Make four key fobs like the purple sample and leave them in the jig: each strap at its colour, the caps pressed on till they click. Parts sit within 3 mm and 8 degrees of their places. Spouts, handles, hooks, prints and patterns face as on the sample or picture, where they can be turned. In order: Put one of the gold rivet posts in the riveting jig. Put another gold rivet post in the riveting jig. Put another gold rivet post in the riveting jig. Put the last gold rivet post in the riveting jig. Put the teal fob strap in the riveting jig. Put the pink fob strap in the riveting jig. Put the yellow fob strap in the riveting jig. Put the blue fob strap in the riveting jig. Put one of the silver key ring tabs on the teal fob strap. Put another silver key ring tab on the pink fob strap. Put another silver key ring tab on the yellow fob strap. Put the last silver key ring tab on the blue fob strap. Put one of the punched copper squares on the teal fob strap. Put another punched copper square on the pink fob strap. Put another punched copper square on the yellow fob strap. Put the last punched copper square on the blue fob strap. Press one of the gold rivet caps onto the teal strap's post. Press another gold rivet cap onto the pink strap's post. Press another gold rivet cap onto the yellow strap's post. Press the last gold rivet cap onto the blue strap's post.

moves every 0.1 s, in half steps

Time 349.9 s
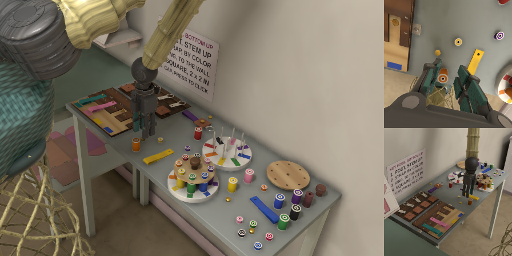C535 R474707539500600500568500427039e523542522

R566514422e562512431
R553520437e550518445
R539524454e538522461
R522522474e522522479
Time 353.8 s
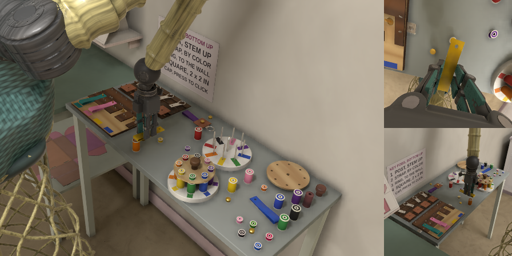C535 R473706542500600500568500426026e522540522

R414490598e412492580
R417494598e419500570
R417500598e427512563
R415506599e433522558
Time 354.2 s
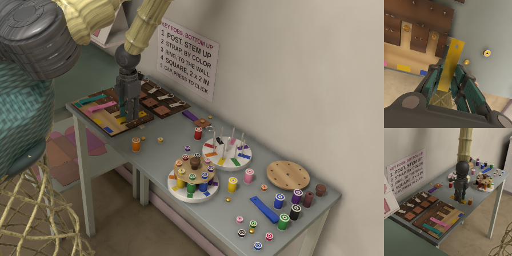C535 R454705563500600500568500427026e503540538

R418512596
R423518590
R437528573502498501500
R455534551
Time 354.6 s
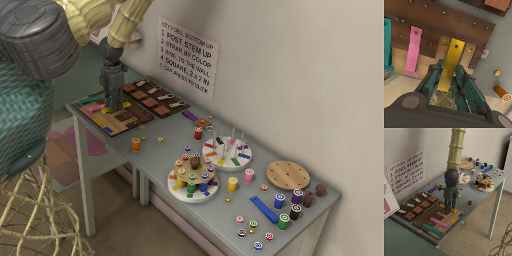C535 R438709581500600499569499427026e493549549

R476532530
R493526510
R500514500
hold
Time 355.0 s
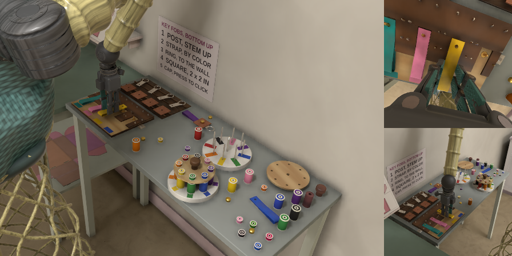C535 R435714585500600500569500428026e490555552

hold
hold
hold
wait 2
R500502500
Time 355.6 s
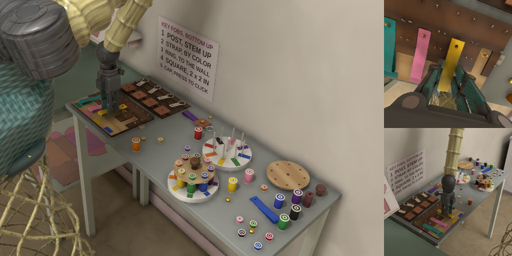C535 R435714585500600500569500428026e490555552

R503506500
R503508500
R500510500
R498510499
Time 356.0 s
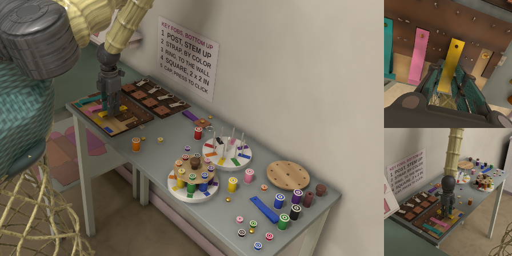C535 R435716585500600500569500428026e490556552

R500510500
R500510500
R500510500
R500508500
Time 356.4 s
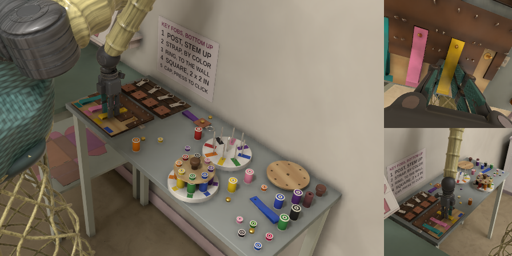C535 R435718585500600500569500428026e490558553

R500506500
R500504500
R500502500
hold
hold
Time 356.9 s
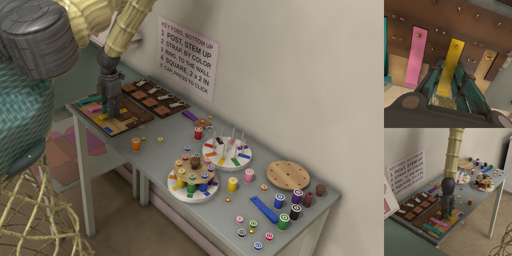C535 R435719585500600500569500428026e490559553

R500500500500498500507
hold
hold
hold
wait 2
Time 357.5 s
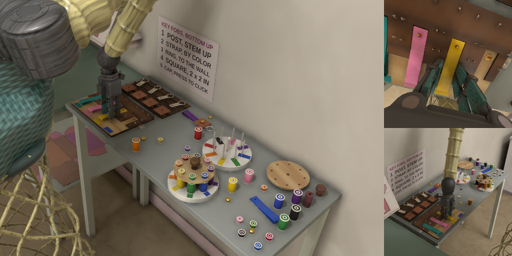C535 R435719585500600500570500428033e490559553

R498490499
R500476497
R502456497500496500500e501458488
R507436493500488500500e511444478
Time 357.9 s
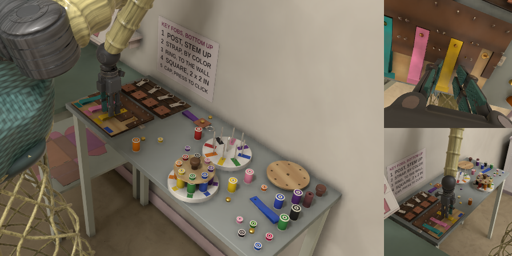C535 R435714585500600500570500429033e490554552

R523418482498482499500
R542412466498476499500
R563420447498472499500
R578434433498472499500
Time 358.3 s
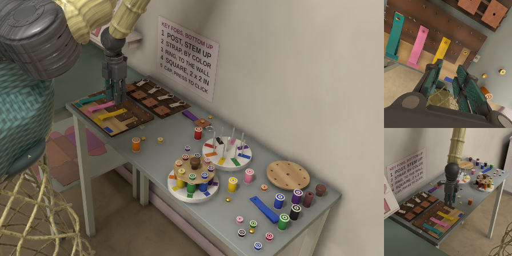C535 R444697578501600500581499442033e498539541

R589452426498472499500
R594466422497474500500
R595478421497476500500e565464421
R598486420498476499500
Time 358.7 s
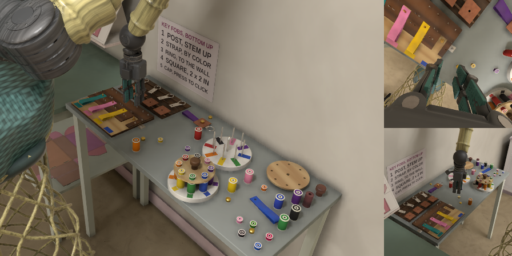C535 R463688562501600500591499459033e513528524

R596492419498476499500
R595496421498478499500
R596500419498478499500
R598500420498478499500e542482422
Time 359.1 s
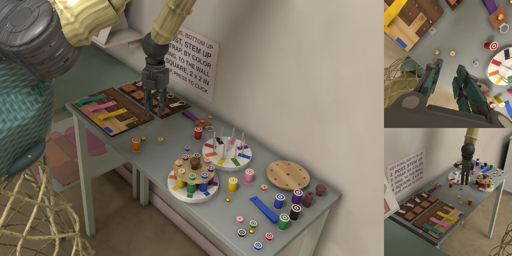C535 R481687547502600500596498473033e525524506

R596500419498480499500e538480421
R595498421500480497500e533480420
R596500419500478497500
R596500422498478499500
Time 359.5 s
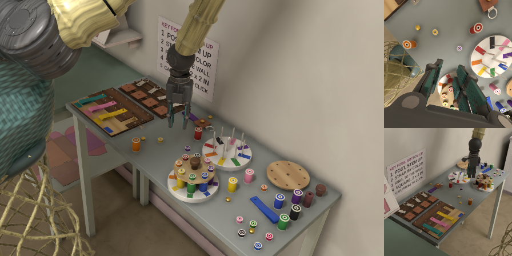C535 R505687527502600500600498491033e533520487

R596500422498480499500
R596500422500480497500
R595498421500478497500
R598498420500478497500
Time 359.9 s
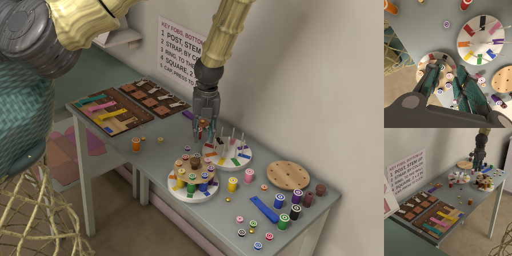C535 R526687510503600501600497507033e537517471

R598500420500478497500
R596502422498478499500
R596506422498478499500
R596512422500478497500
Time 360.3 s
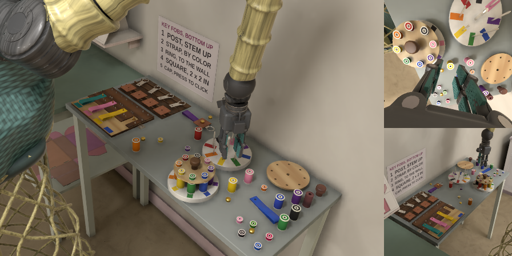C535 R546688493503600502597497523033e541517454

R596518419500476497500
R594526422500474497500e528546387
R588538430500474497500e526556403
R576548439500474497500e525564422
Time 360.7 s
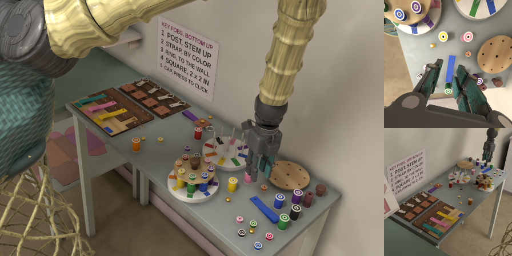C535 R567694476504600503591496540033e547527428

R553556457498476499500e523562455
R532556474500482497500e521554488
R515544489500490497500e516536509
R503526500500494497500e509520514
